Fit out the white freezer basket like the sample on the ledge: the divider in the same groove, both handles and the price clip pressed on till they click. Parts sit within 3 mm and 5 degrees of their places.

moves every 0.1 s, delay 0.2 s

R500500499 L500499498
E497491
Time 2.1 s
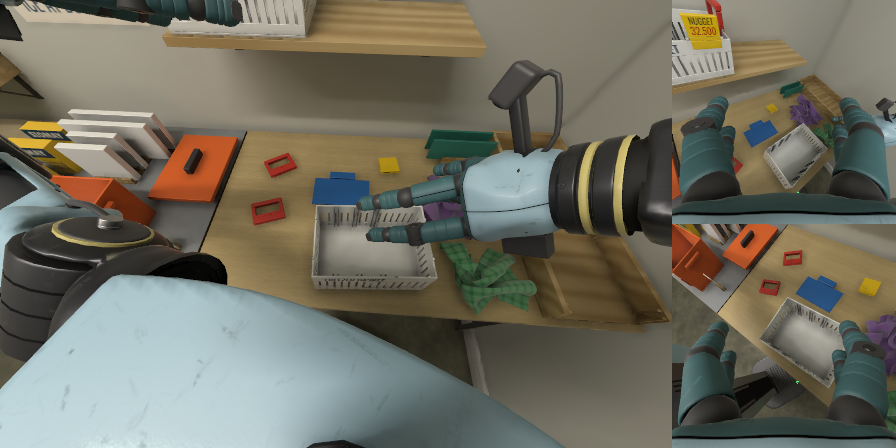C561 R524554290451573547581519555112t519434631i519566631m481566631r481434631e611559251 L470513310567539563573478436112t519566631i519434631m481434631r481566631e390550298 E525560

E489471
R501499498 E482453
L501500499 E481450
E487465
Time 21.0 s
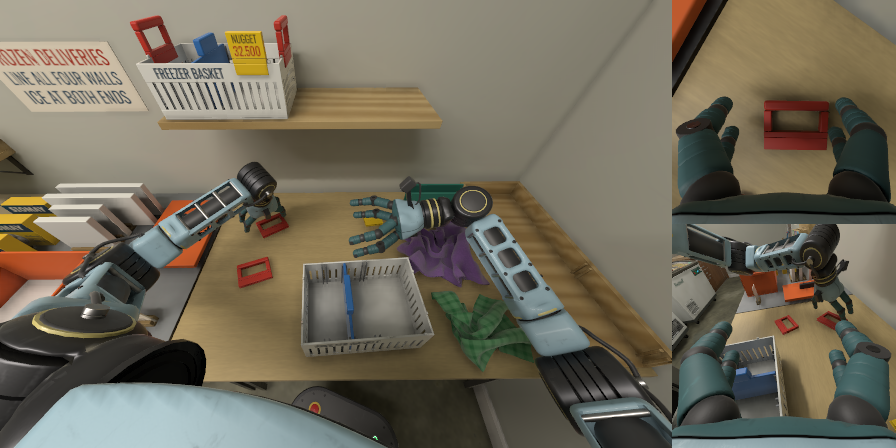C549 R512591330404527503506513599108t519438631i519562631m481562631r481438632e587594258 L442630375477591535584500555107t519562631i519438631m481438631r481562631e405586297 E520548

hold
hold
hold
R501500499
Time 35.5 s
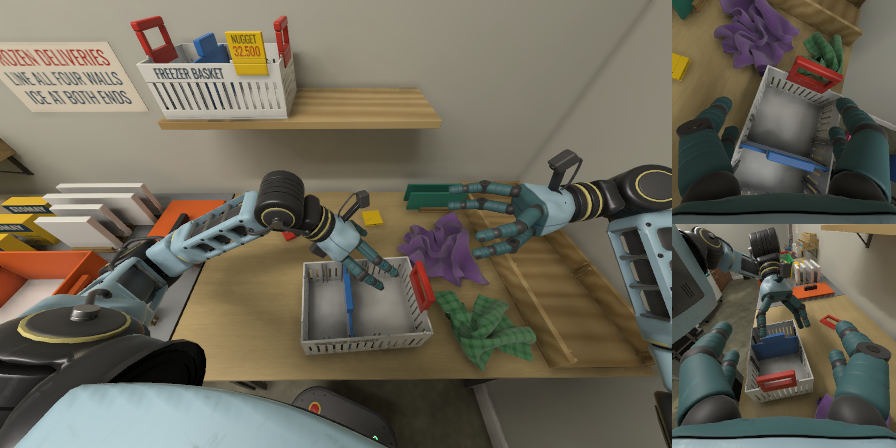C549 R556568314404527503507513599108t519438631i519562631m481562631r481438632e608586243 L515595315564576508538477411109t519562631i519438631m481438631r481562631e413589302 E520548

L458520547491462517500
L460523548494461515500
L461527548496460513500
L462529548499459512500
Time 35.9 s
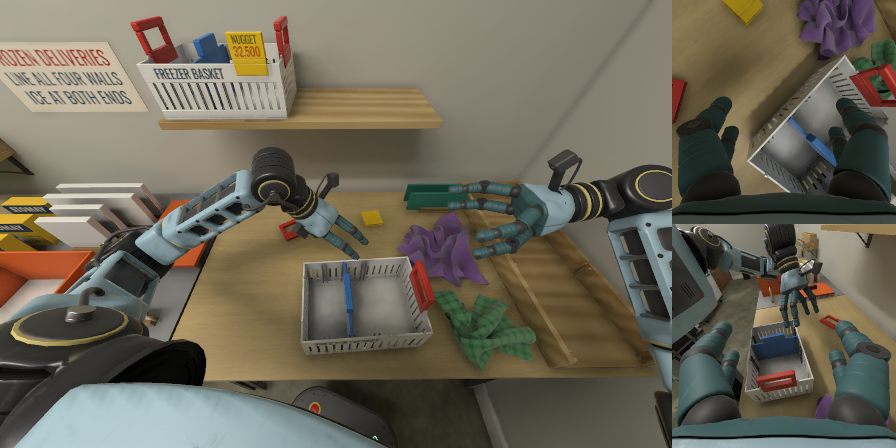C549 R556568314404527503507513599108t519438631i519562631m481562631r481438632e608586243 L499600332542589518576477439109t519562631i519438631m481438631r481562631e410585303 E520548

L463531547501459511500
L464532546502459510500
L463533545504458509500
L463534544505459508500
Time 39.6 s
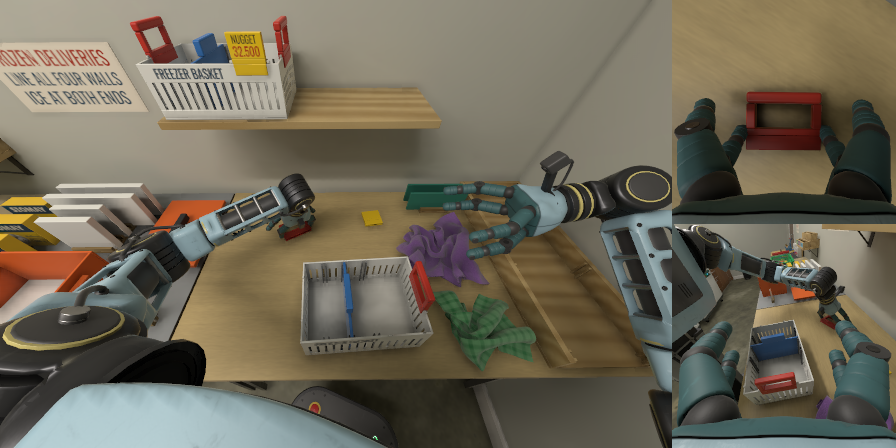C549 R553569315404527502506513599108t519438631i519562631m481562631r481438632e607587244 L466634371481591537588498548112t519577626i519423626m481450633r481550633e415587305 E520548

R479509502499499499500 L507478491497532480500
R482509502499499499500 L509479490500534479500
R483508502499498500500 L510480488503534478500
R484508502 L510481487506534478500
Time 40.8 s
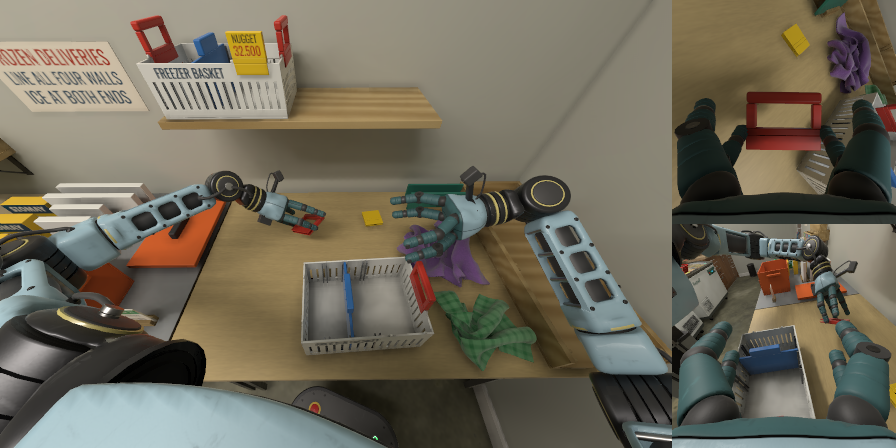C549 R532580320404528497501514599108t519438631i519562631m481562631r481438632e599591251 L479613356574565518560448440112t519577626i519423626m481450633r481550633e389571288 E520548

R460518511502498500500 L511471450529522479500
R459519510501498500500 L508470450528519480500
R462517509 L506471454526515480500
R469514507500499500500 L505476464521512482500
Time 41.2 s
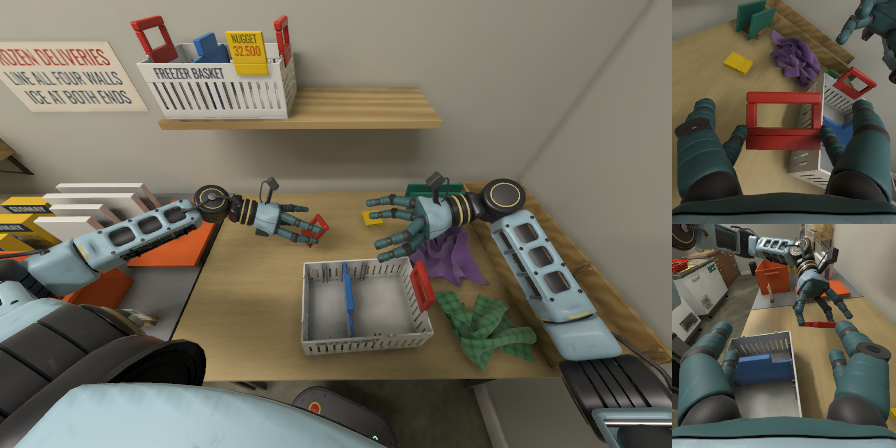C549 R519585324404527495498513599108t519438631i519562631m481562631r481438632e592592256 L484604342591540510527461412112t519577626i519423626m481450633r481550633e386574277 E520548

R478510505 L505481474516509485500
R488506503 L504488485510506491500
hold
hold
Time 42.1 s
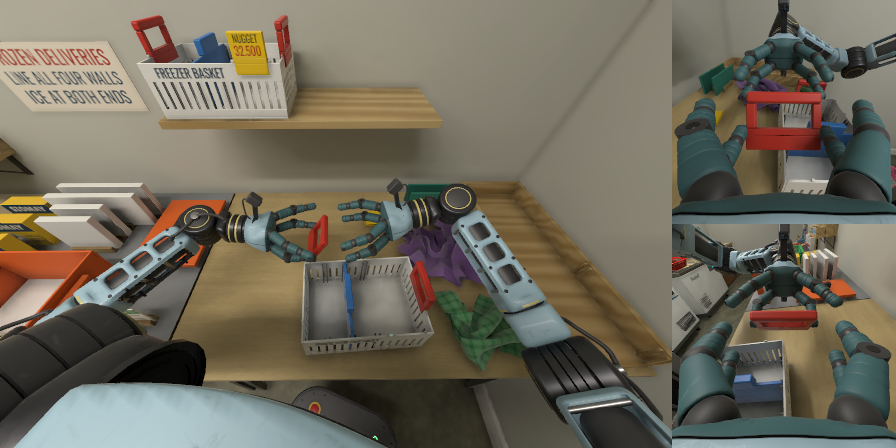C549 R506591328404527493496512599108t519438631i519562631m481562631r481438632e584594261 L487594327599514501503487401112t519577626i519423626m481450633r481550633e390589262 E520548

hold
hold
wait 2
R490504498500500501500t500503501i500495501m500496501r500503501
R480509496501501502500t500509502i500486503m500487503r500513503
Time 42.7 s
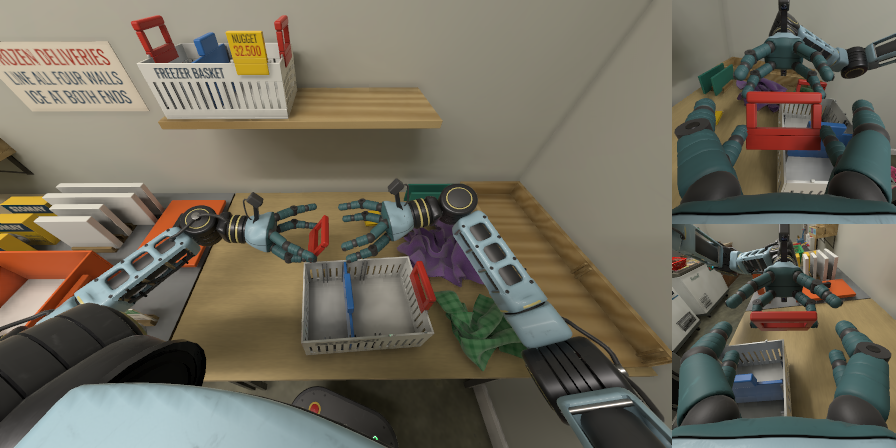C549 R507591328404527493496512599108t519438631i519562631m481562631r481438632e584594261 L487594327599514501503487401112t519577626i519423626m481450633r481550633e390589262 E520548

R475510496t500504501i500494502m500494502r500506502
R478507496t500498499i500503499m500502499r500498499
R487503498
L501499498
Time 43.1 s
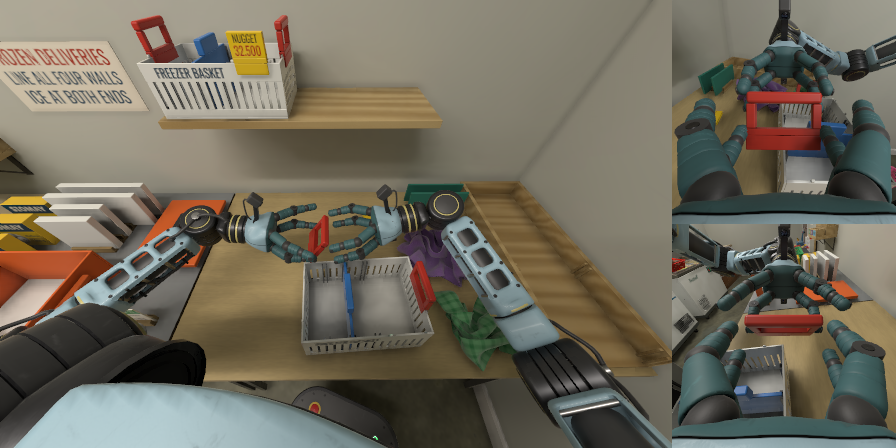C549 R500594327404526494497512599094t519444633i519554633m481555634r481445634e581596260 L487594327599514501503487401112t519577626i519423626m481450633r481550633e390589262 E520548

hold
hold
R500499498
Rt500506500i500494500m500495500r500505500
R498500498t500512500i500488500m500489500r500511500
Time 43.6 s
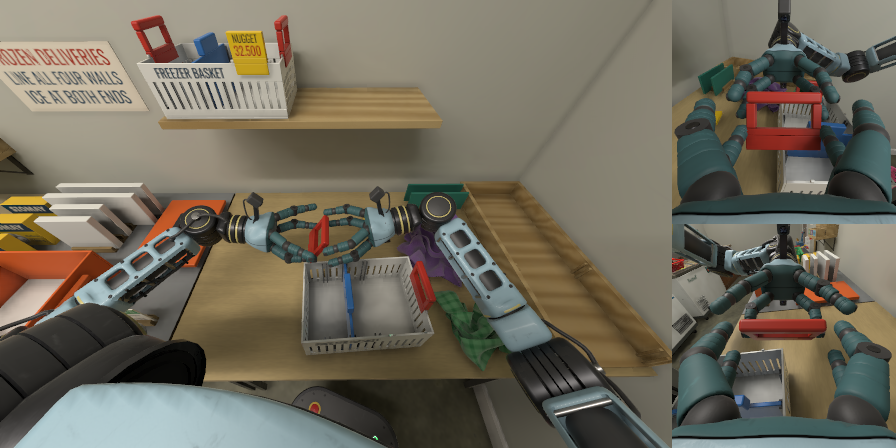C549 R498595327404526494497512599105t519439631i519560631m481561631r481439632e579596261 L487594327599514501503487401112t519577626i519423626m481450633r481550633e390589262 E520548

R497500497499500500500t500512500i500488500m500489500
Rt500511500i500489500m500490500r500510500
R499500498t500499500i500501500m500490499r500510499
Rm500489499r500510499
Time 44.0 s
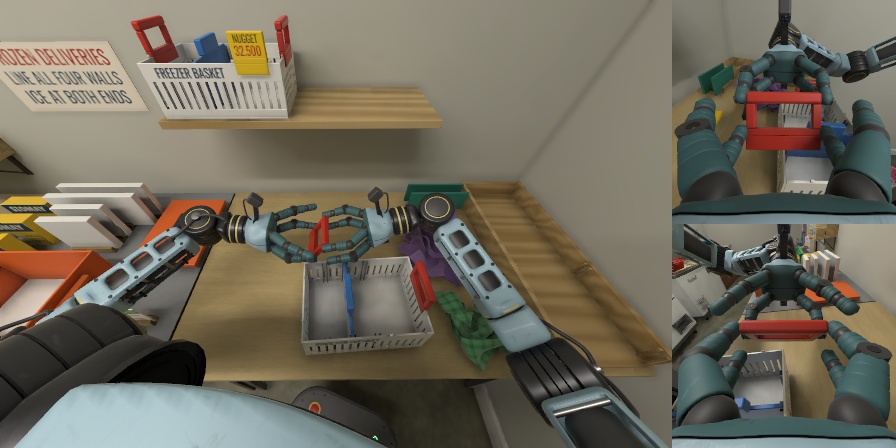C549 R497595327404526494497512599087t519449631i519552631m481551632r481449632e579596261 L487594327599514501503487401112t519577626i519423626m481450633r481550633e390589262 E520548

Rm500489499r500510499
Rt500510501i500485501m500489500r500511500
Rt500533497i500453493m500462491r500539491
Rt500550488i500431474m500443472r500558472
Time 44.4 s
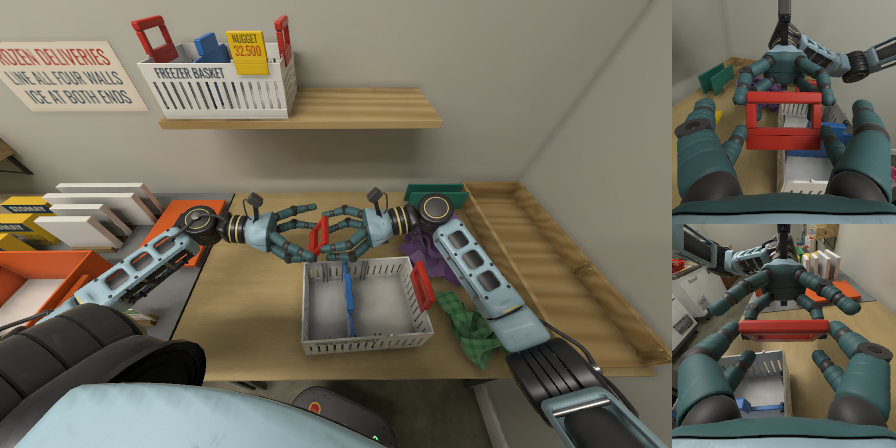C549 R497595327404526494497513599089t519448631i519553631m481539631r481459631e579596261 L487594327599514501503487401112t519577626i519423626m481450633r481550633e390589262 E520548

Rt500554483i500426465m500445464r500556464
Rt500557479i500424458m500464471r500536471
Rt500556479i500425459m500473479r500527479
Rt500555480i500426461m500474480r500526480
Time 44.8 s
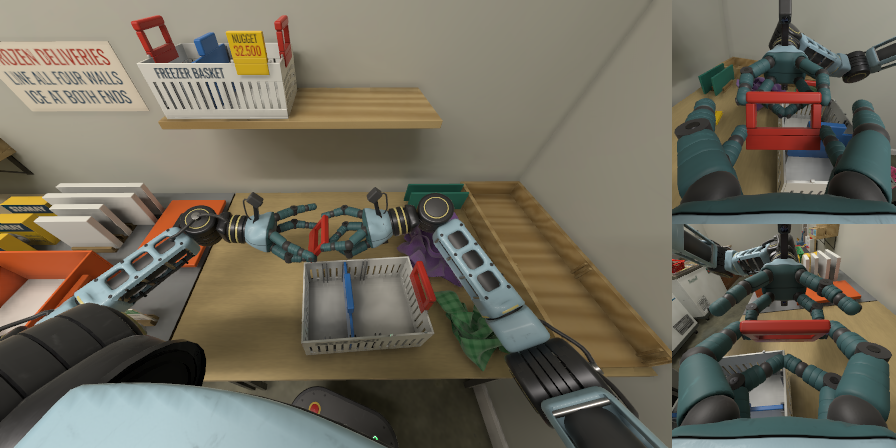C549 R497595327404526494497513599082t519452631i519551631m481504622r481495623e579596261 L487594327599514501503487401112t519577626i519423626m481449633r481550634e390589262 E520548

Rt500554481i500426463m500475482r500525482 Lm500499501r500503501
Lm500495501r500506501
Rt500553482i500427465m500476482r500525482 Lm500496501r500505501
Rt500552483i500428466m500477483r500524483 Lm500497501r500507500
Rt500551484i500429468m500478484r500523484 Lm500492499r500510498
Rt500550484i500430469m500478485r500522484 Lm500492498
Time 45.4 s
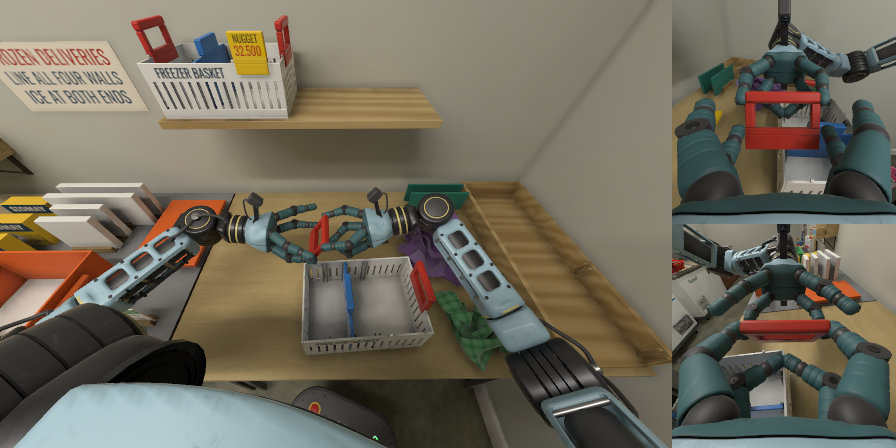C549 R497595327404526494497513599082t519452631i519551631m481505623r481495623e579596261 L487594327599514501503487401112t519577626i519423626m481445634r481555634e390589262 E520548

Rt500550485i500431470m500479485r500521485 Lr500505498
Rt500549486i500431471m500480486r500521486 Lm500497498r500502498
Rt500548486i500432472m500480487r500520487
Ri500432473m500481487
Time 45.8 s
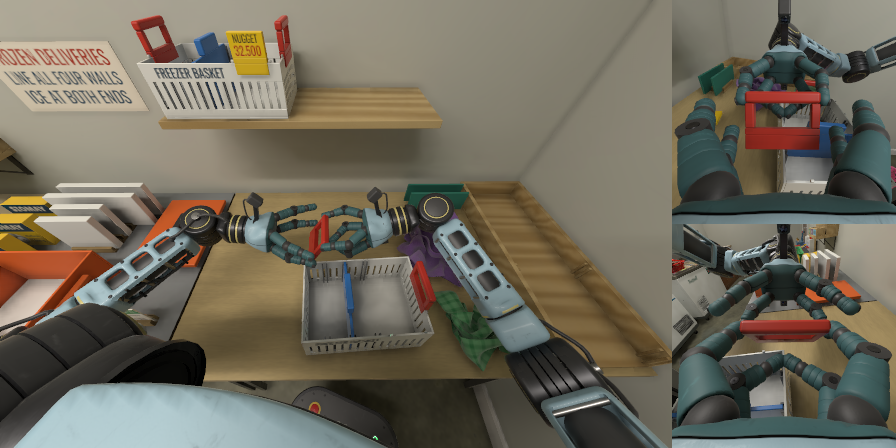C549 R497595327404526494497513599082t519452631i519551631m481505623r481495623e579596261 L487594327599514501503487401112t519577626i519423626m481438633r481563633e390589262 E520548

Ri500433473r500519487
Rt500546487i500434474m500482488r500518488
Rt500545488i500435476m500483489r500517489
Rt500543490i500436479m500485491r500515491
Rt500545488i500432474m500481487r500519487 L499499499
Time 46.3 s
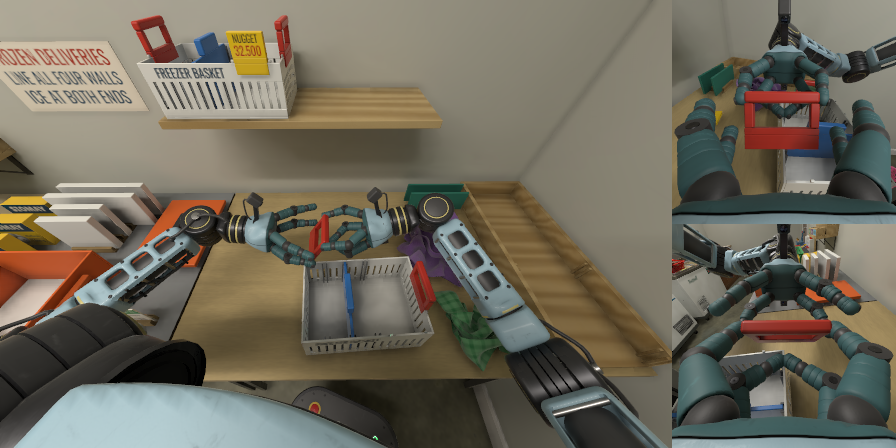C549 R497595327404526494497513599082t519454630i519552631m481505623r481495624e579596261 L487594327599514501503487401112t519577626i519423626m481437632r481563631e390589262 E520548

Rt500548486i500429470m500478484r500522484 L493498499
Rt500548485i500428469m500477483r500523483 L486497498
L482497498
R500499496m500478484 L480496498e498497490
R496500487501499494500r500522484 L477496498e498497490
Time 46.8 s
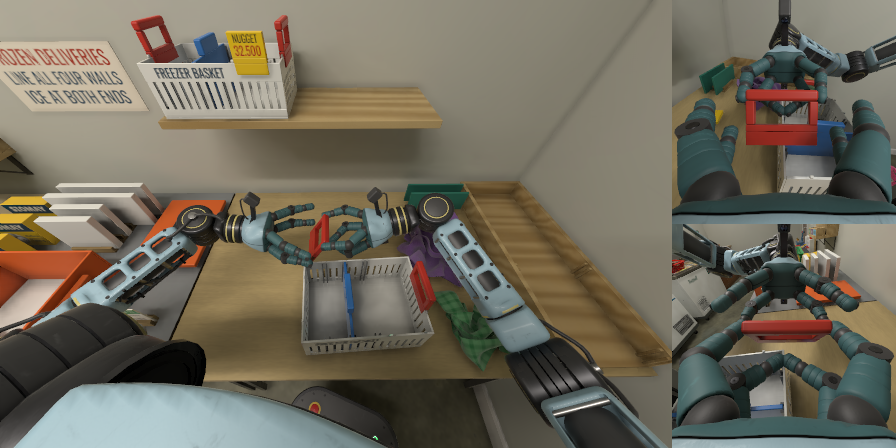C549 R497595327404526494497513599082t519454630i519552631m481505623r481495624e579596261 L485593327599514501503487401112t519577626i519423626m481437632r481563631e390589261 E520548

R492501475503498487500 L473495498e498497488
R486500459505497478500 L473496498e499499489
R481499449505496472500 L475495498e499499491
R481500447505495469500t500548486i500429470 L480496498
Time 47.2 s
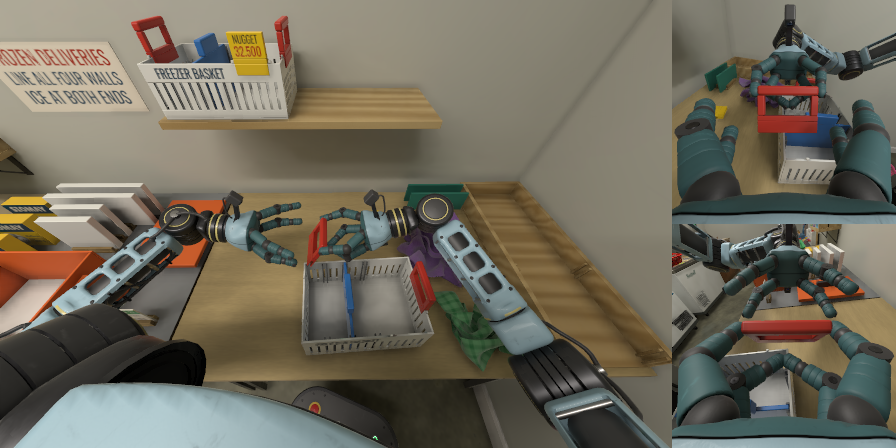C549 R495596323405532493497512599082t519454630i519552631m481505623r481495624e581596260 L477592326599514501503487401112t519577626i519423626m481437632r481563631e389589256 E520548

R483502453504495470500 L484497499
R488507465504495476500 L486498499
R492510475503496482500 L487497499
R496508486 L491498499
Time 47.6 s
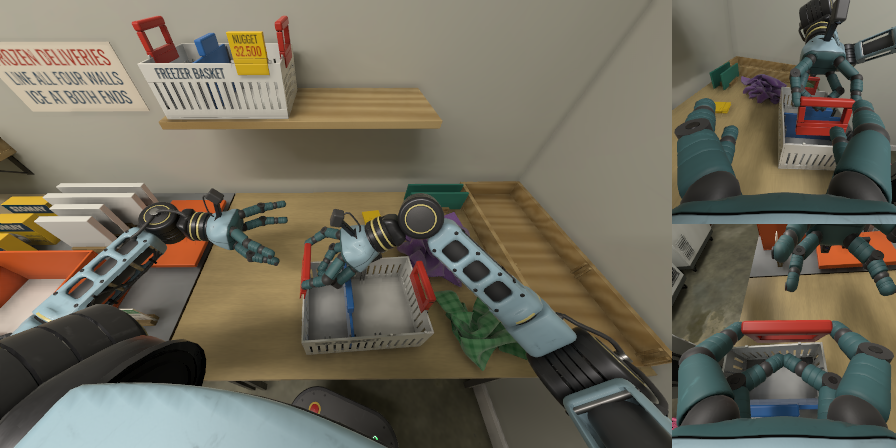C549 R489597306423563492495507600082t519454630i519552631m481505623r481495624e585590263 L469591327599514501503487401112t519577626i519423626m481437632r481563631e389588254 E520548

R499504493500499495500
hold
hold
hold
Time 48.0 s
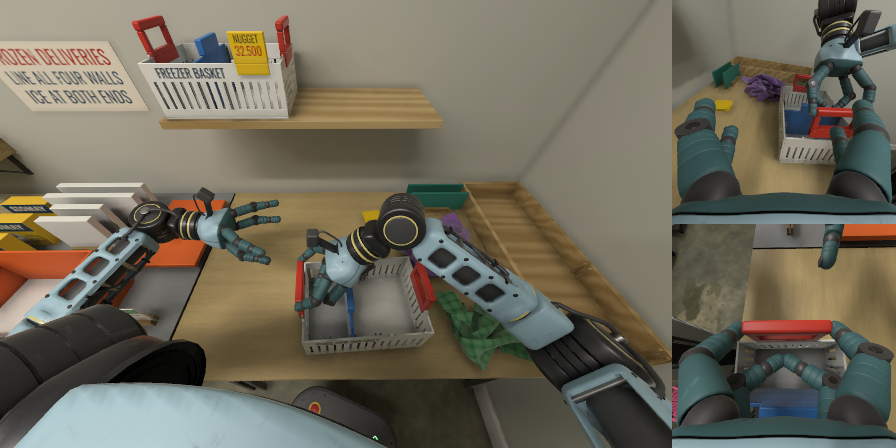C549 R487600300434575491493505600082t519454630i519552631m481505623r481495624e584586266 L465590327599514501503487401112t519577626i519423626m481437632r481563631e389588252 E520548

L500499498
R500500499
R500502499
R499503500
R499504500
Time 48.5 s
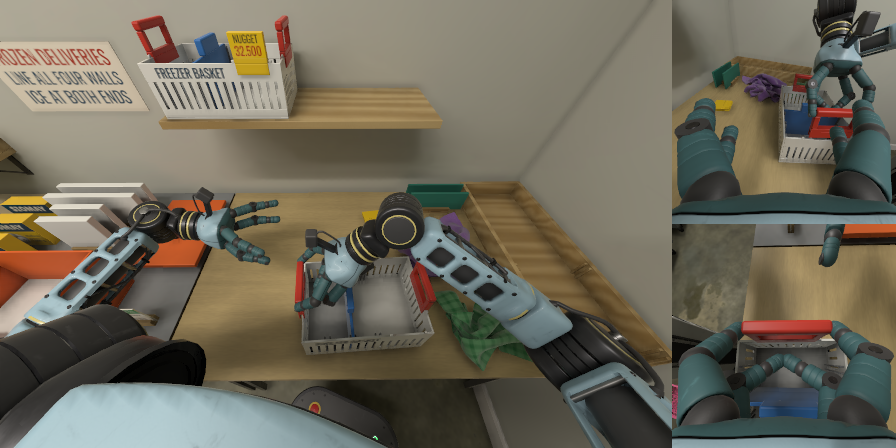C549 R487600300434575491493506600082t519454630i519552631m481505623r481495624e584586267 L465590326599514501503487401112t519577626i519423626m481437632r481563631e389588252 E520548

R500504500
R501505499
R501505499
R501505499
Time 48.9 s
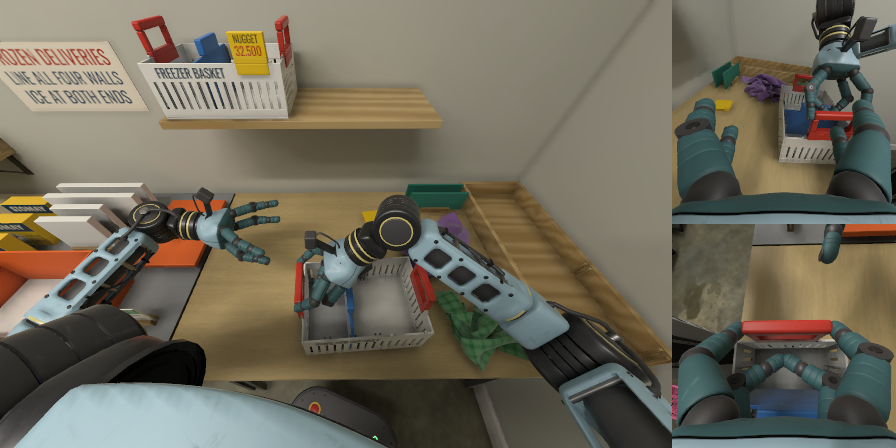C549 R487602300434575491493506600082t519454630i519552631m481505623r481495624e583587267 L465590326599514501503487401112t519577626i519423626m481437632r481563631e389588252 E520548

R500505499
R500507499
R500508499
R501499500
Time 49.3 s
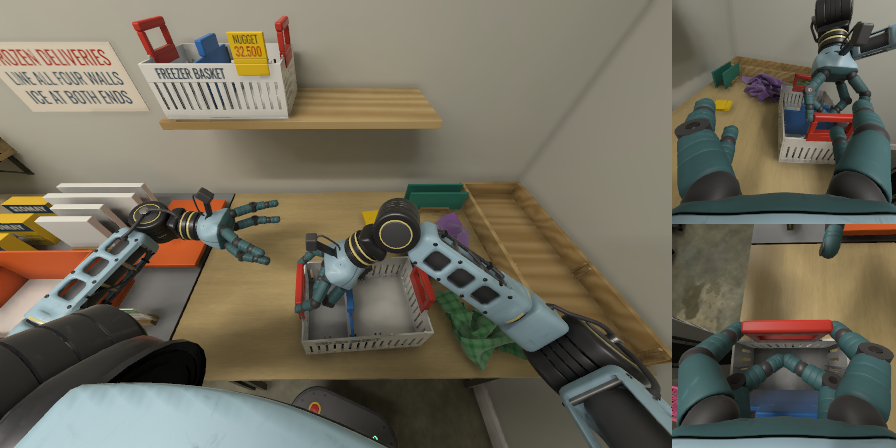C549 R487603301434575491493505600082t519454630i519552631m481505623r481495624e584588266 L465590327599514501503487401112t519577626i519423626m481437632r481563631e389588253 E520548

hold
hold
hold
hold
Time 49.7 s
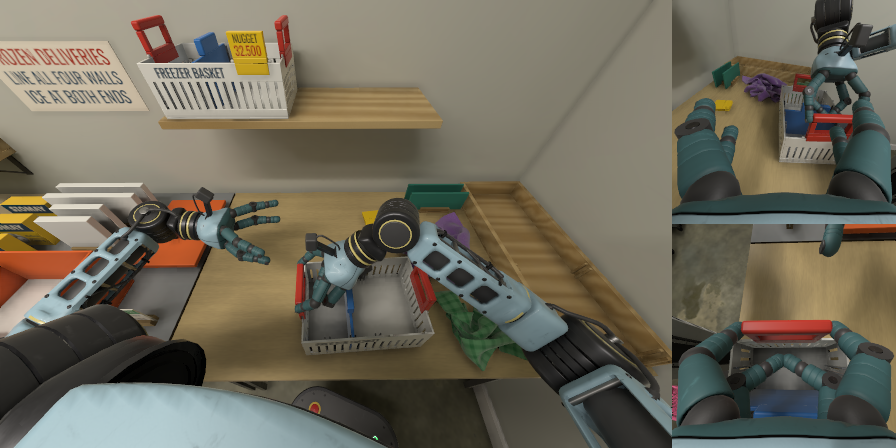C549 R487603301434575491493506600082t519454630i519552631m481505623r481495624e583587266 L465590326599514501503487401112t519577626i519423626m481437632r481563631e389588252 E520548

hold
R500498499
R500497498
R501495498
R501495498
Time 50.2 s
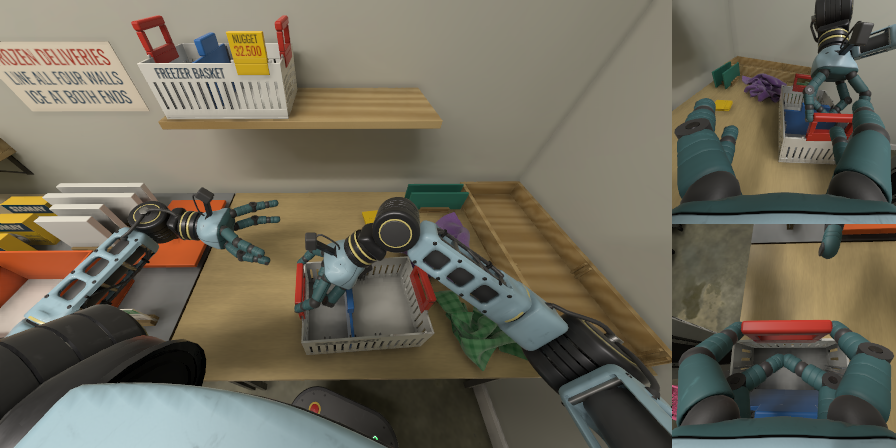C549 R487603301434575491493506600082t519454630i519552631m481505623r481495624e583587266 L465590326599514501503487401112t519577626i519423626m481437632r481563631e389588252 E520548

hold
hold
hold
hold
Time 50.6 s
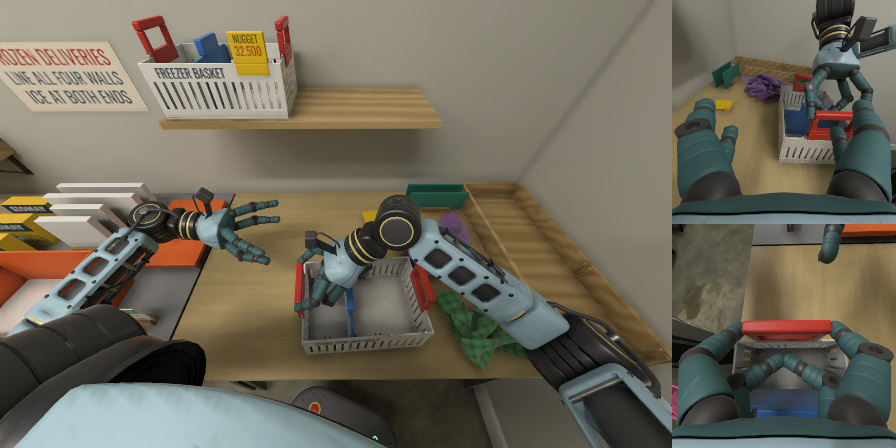C549 R487601300434575491493506600082t519454630i519552631m481505623r481495624e583587266 L465590326599514501503487401112t519577626i519423626m481437632r481563631e389588252 E520548

R501499500500501499500
hold
R500501500
R500503499
R500505499
R501506498
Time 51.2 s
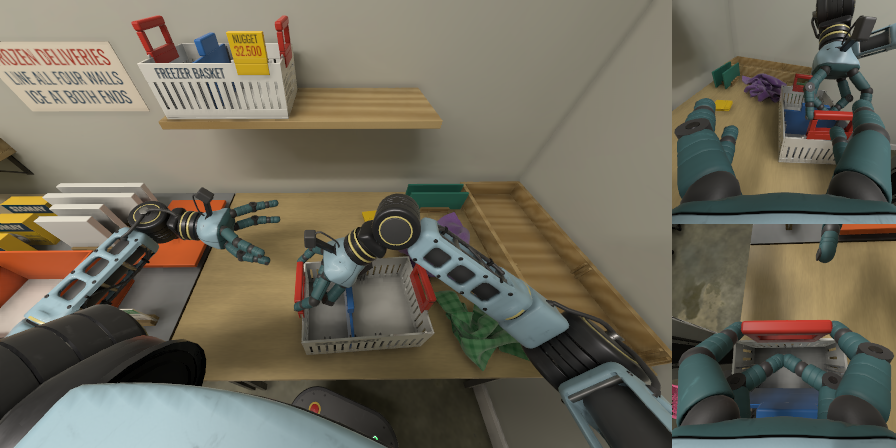C549 R487602301435575491494506600082t519454630i519552631m481505623r481495624e583586267 L465590326599514501503487401112t519577626i519423626m481437632r481563631e389588252 E520548

R501506498
R501506498
R500505499
R500505499
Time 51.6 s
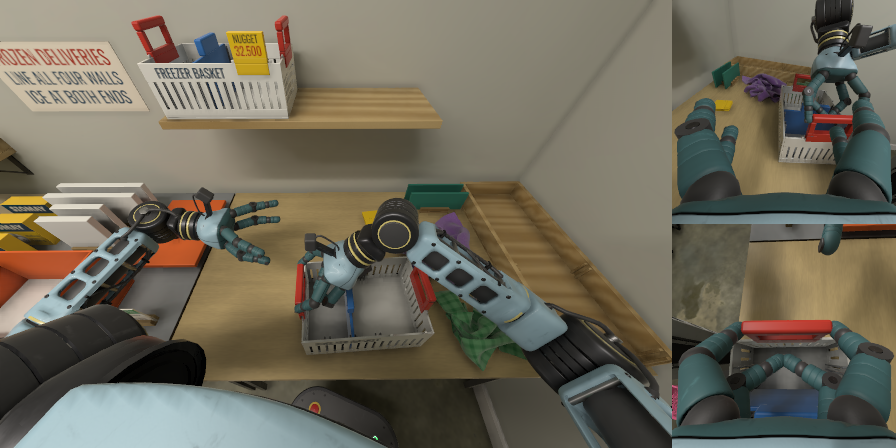C549 R487604301435575491494506600082t519454630i519552631m481505623r481495624e583587266 L465590326599514501503487401112t519577626i519423626m481437632r481563631e389588252 E520548

R500504501
R501503502
R501502501502500500500
R501502498503500500500
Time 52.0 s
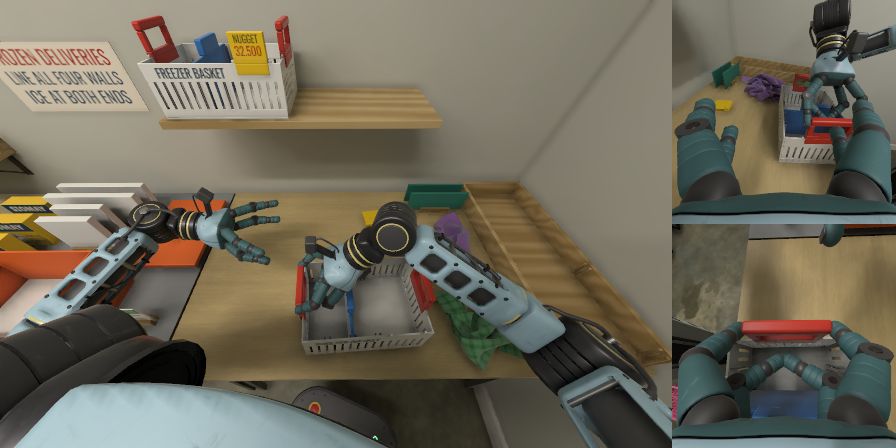C549 R487606301435575491494506600082t519454630i519552631m481505623r481495624e583588266 L465590326599514501503487401112t519577626i519423626m481437632r481563631e389588252 E520548

R501503497504500500500
R501503496504500501500
R500502497
hold
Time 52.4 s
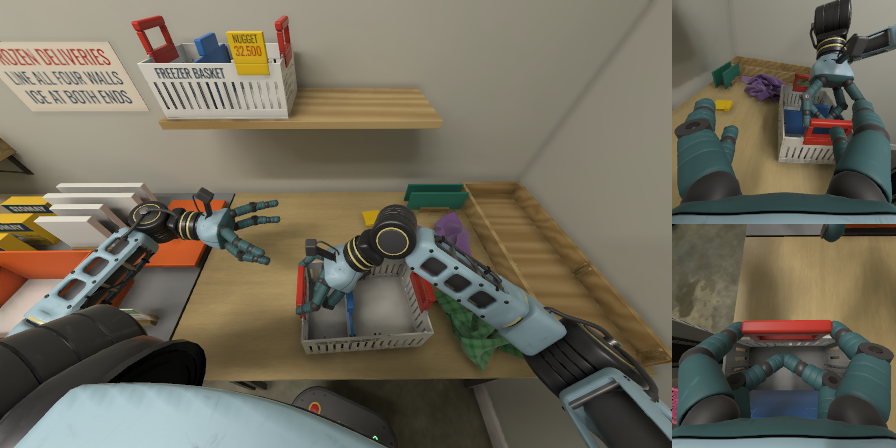C549 R487607301435576494494503600082t519454630i519552631m481505623r481495624e584589265 L465590326599514501503487401112t519577626i519423626m481437632r481563631e389588252 E520548

hold
hold
R501505498
R501511498
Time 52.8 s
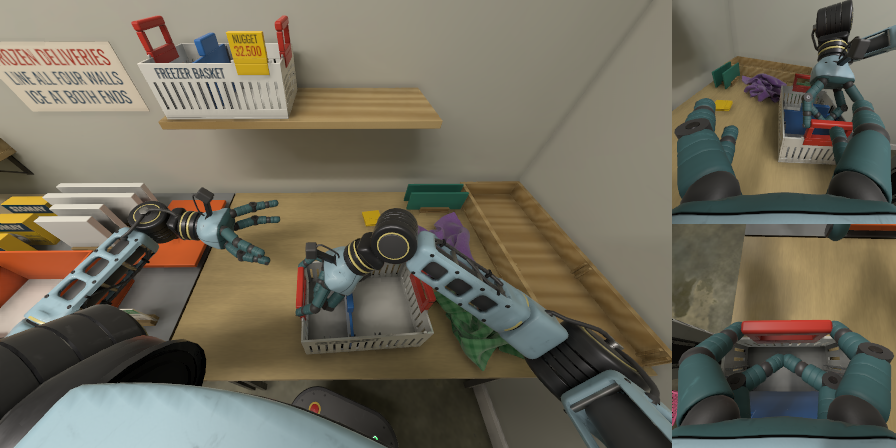C549 R487607301434575495494501600082t519454630i519552631m481505623r481495624e584589264 L465590326599514501503487401112t519577626i519423626m481437632r481563631e389588252 E520548

R501515498
R501517499t500547486i500430471m500479485r500521485
R500516499
R500514500t499544488i500431476m500482488r500519488
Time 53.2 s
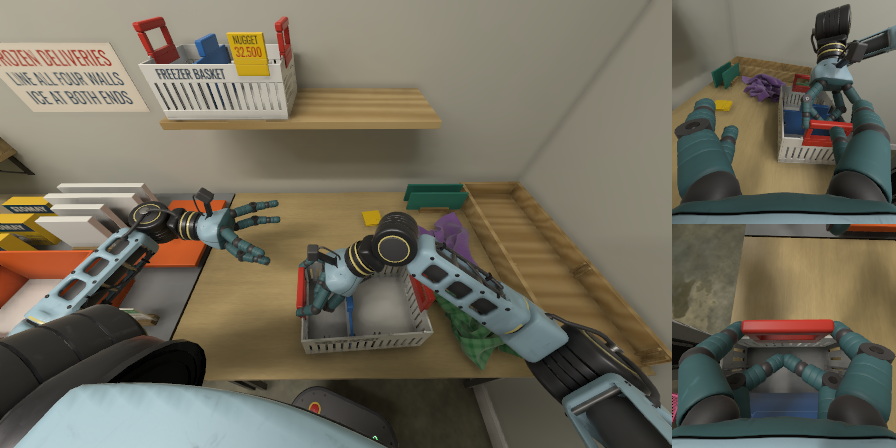C548 R487609301433574496494500600082t519455630i519553630m481505623r481495624e585590264 L465590327599514501503487401112t519577626i519423626m481437632r481563631e389589253 E520548

R500506500t499542490i500434479m500485490r500516490
R500500500t499539492i500437483m500488493r500512493
R499495500t499537493i500440485m500490495r500510495
R499493500t499535493i500442486m500492495r500509495
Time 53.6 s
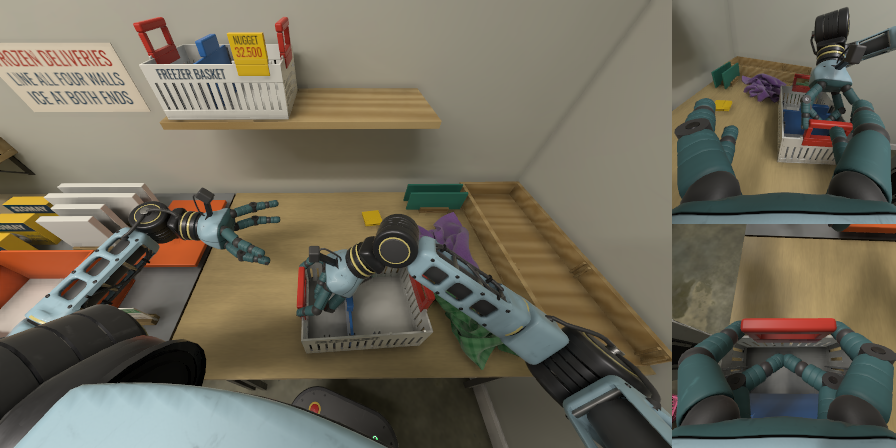C548 R487609301433574496493500600083t520455630i519554630m481505623r481494624e585591264 L465591327599514501503487401112t519577626i519423626m481437632r481563631e389589253 E520548

R500493500m500492495
R501494498
Rm500491495
hold
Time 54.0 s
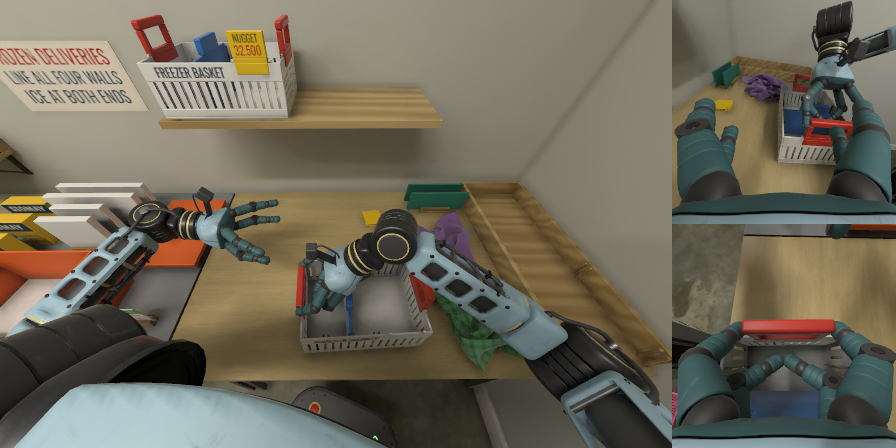C549 R487607301434575495494501600083t519455630i519554630m481506624r481494624e584590264 L465590326599514501503487401112t519577626i519423626m481437632r481563631e389588252 E520548

hold
R500502499t500528496i500454493m500493496r500507496
R500504499t500510500i500484501m500497499r500503499
Rt500499500i500501500m500501500r500499500
Rt500497500i500503500m500503500r500497500
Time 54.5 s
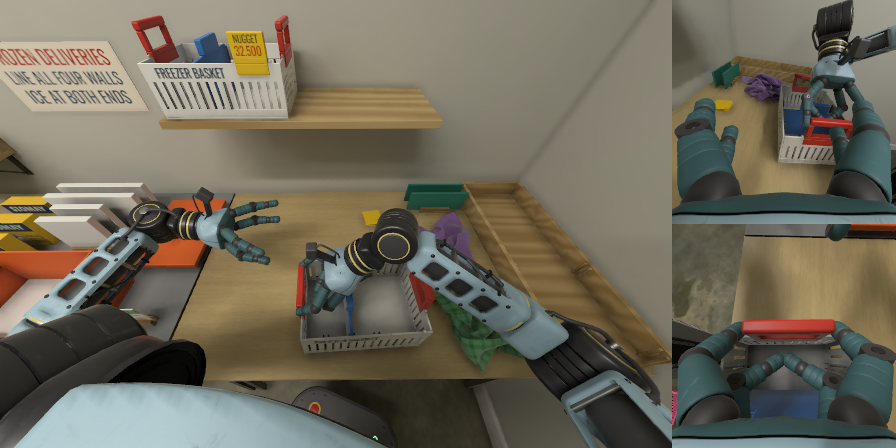C549 R487607301434575495494501600083t519455630i519554630m481506624r481494624e584589264 L465590326599514501503487401112t519577626i519423626m481437632r481563631e389588252 E520548

Rt500495500i500504500m500505500r500495500
Rt500485500i500513500m500532506r500468506
Rt500480500i500511501m500547508r500453507
Rt500488501i500507501m500544506r500456506
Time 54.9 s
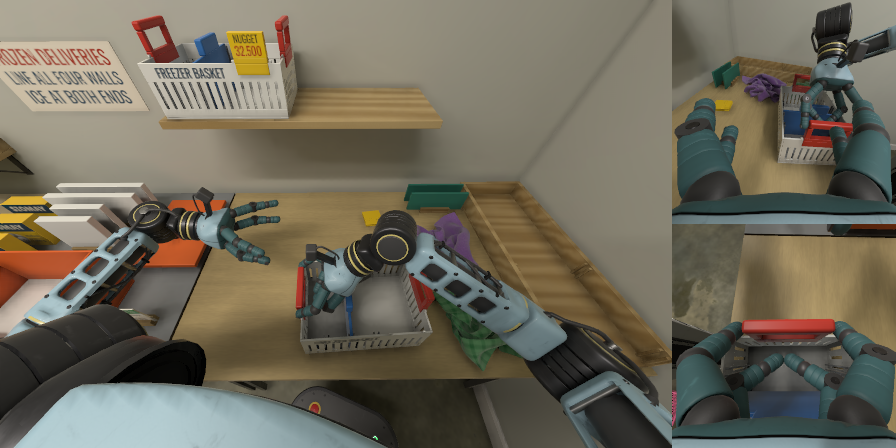C549 R487608301434575495494501600090t519451630i519557630m481508624r481491624e584590264 L465590326599514501503487401112t519577626i519423626m481437632r481563631e389588252 E520548

Rt500499501i500501501m500529501r500471501
Rt500505501i500497501m500515499r500486499
R502498499t500506501i500493501m500499499r500504499
R507488502500501499500t500512500i500487500m500491499r500509499
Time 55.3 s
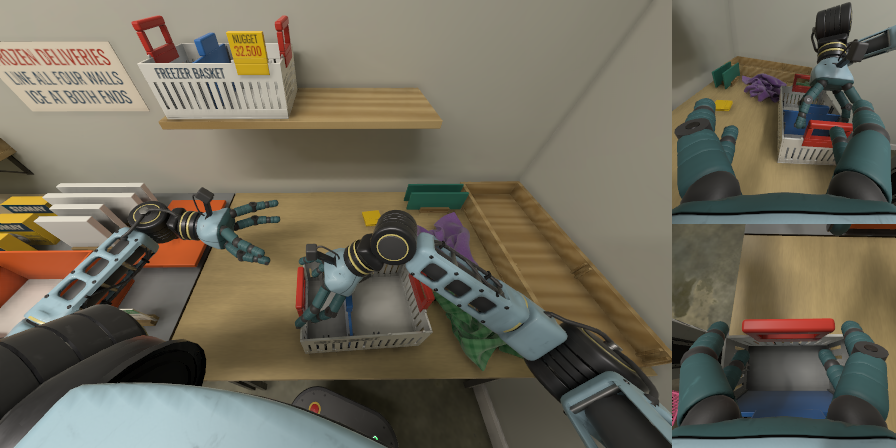C549 R487608301434575495494501600112t519435631i519568630m481553632r481447632e584590264 L465590326599514501503487401112t519577626i519423626m481437632r481563631e389588252 E520548

R514477509499503499500t500511500i500488500
R522472523498508497500t500510499i500489499m500497499r500503499
R528475537497514495500t500503500i500490500m500497500r500502500
R529485549496521493500t500503500i500496500r500501500
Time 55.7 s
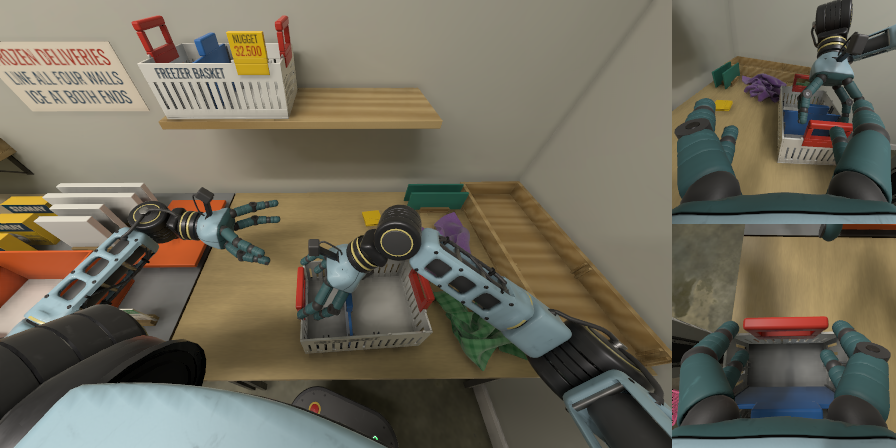C549 R489605302435576496495502600093t519447632i519557631m481550631r481451631e585588265 L465590326599514501503487401112t519577626i519423626m481437632r481563631e389588252 E520548

R528496555496526493500t500501500r500502500
R527506557497530492500t500509500i500488501m500486500r500514500
R526513556499533493500t500501500i500498500m500499500r500501500
R526518555501534493500t500510500i500483500m500485500r500515500e496491506
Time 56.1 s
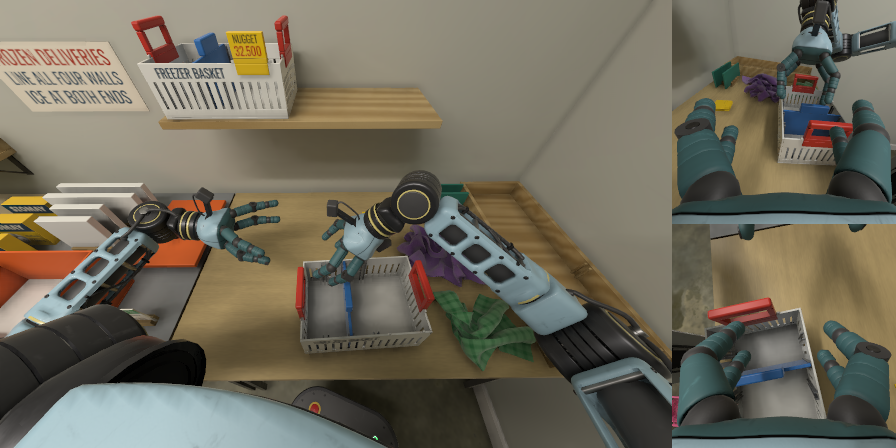C549 R498599318440580505517506598081t519452631i519549631m481547631r481452631e586581268 L465590326599514501503487401112t519577626i519423626m481437632r481563631e389588252 E520548

R525521554502535494500t500497500i500503500m500506500r500494500e494493506
R526524553503535495500i500504500
R526526553504536497500i500508499
R527528552506535498500m500505499
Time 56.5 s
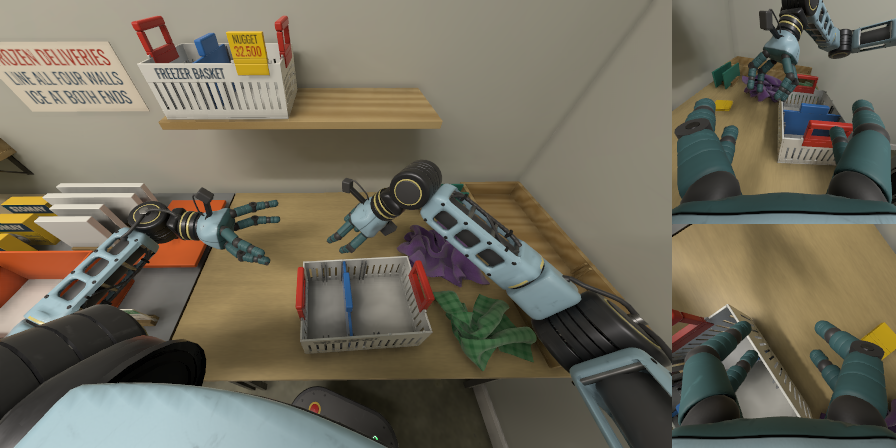C549 R507605338453585525554505584064t519459632i519539632m481538632r481462632e584578271 L465591326599514501503487401112t519577626i519423626m481437632r481563631e389588252 E520548

R528529551507535499500
R530529549508533500500
R531529548509530502500
R530528545508526502500
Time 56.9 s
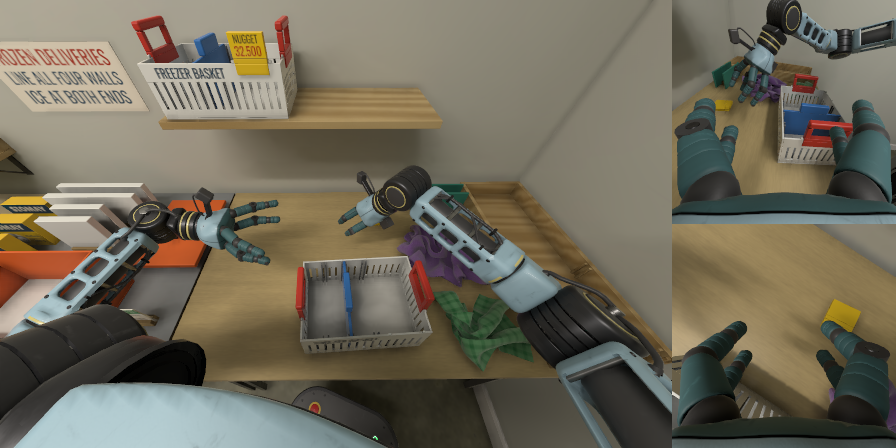C549 R517614358471584545584500554077t519454631i519547631m481547631r481454631e579579272 L465591326599514501503487401112t519577626i519423626m481437632r481563631e389588252 E520548

R527526539508521502500e478499506
R522524530506516502500
R517520522505511502500
R510513512503506501500
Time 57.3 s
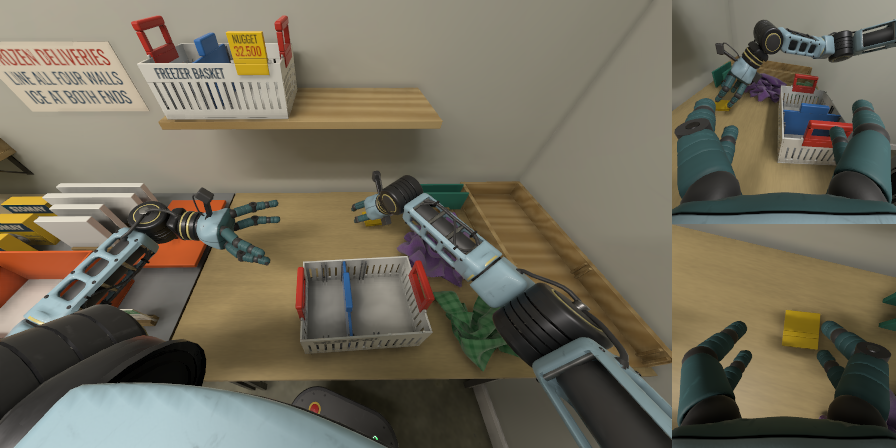C549 R528624375486580559597500524077t519454631i519547631m481547631r481453631e572580274 L465591326599514501503487401112t519577626i519423626m481437632r481563631e389588252 E520548

R505506504
hold
hold
hold
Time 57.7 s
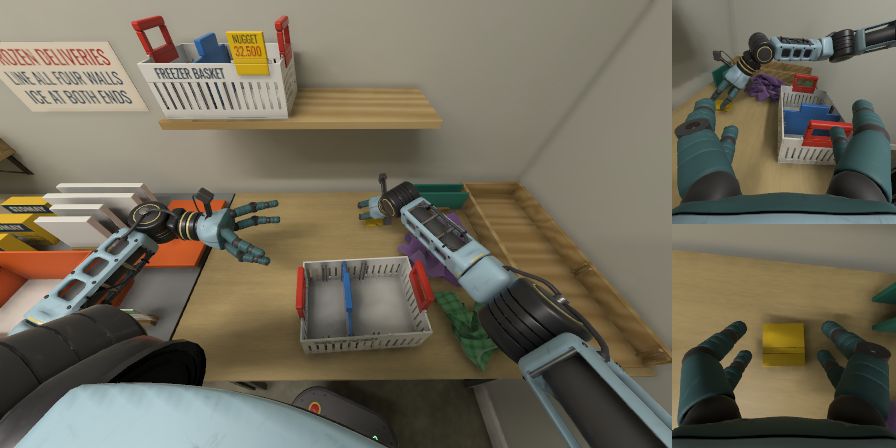C549 R532629381491577563599500515077t519454631i519547631m481547631r481453631e567579275 L465591326599514501503487401112t519577626i519423626m481437632r481563631e389588252 E520548

R497494491
R493489481
R490482470
R488479464
